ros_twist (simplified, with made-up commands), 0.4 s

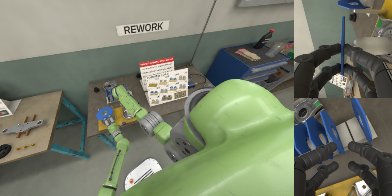R 699 -191 150, 59 -19 -78, -58 -77 -25, 16, tips 18 -16 146, 18 16 147, -18 16 147, -18 -16 147. L 549 5 143, 99 5 -12, -12 0 -99, 0, tips 18 6 146, 18 -8 146, -18 -8 146, -18 6 146. Base. Camera 94 -43 854, 49 -35 -80, -57 -82 0

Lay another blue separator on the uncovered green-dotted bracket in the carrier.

right_twist: {linear: {x: 0.068, y: 0.011, z: -0.026}, angular: {x: -0.63, y: -0.03, z: 0.66}}
right_gripper: {position: 0.016}
right_thumb: {thumb_x: 0.000, thumb_y: 0.000, thumb_z: 0.000}
right_index: {index_x: 0.000, index_y: 0.000, index_z: 0.000}
right_middle: {middle_x: 0.000, middle_y: 0.000, middle_z: 0.000}
right_ring: {ring_x: 0.000, ring_y: 0.000, ring_z: 0.000}
left_twist: {linear: {x: 0.000, y: 0.000, z: 0.000}, angular: {x: 0.00, y: 0.00, z: 0.00}}
left_gripper: {position: 0.000}
left_thumb: {thumb_x: 0.000, thumb_y: 0.000, thumb_z: 0.000}
left_index: {index_x: 0.000, index_y: 0.002, index_z: -0.003}
left_middle: {middle_x: 0.000, middle_y: 0.000, middle_z: 0.000}
left_ring: {ring_x: 0.000, ring_y: 0.003, ring_z: 0.002}
cmd_vel: {linear: {x: 0.000, y: 0.000}, angular: {z: 0.000}}
